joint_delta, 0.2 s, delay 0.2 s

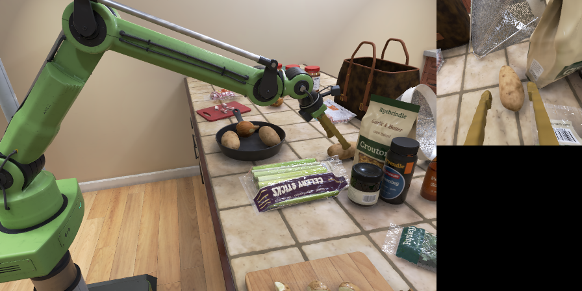R joints 4 43 113 4 52 -7, 1062 -65 70, 60 1 -80, 1 -100 0, 76. Torso joints 188. Camera 579 -809 492, 11 88 -46, 98 -16 -8

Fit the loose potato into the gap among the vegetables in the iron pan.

R500537516499501501500
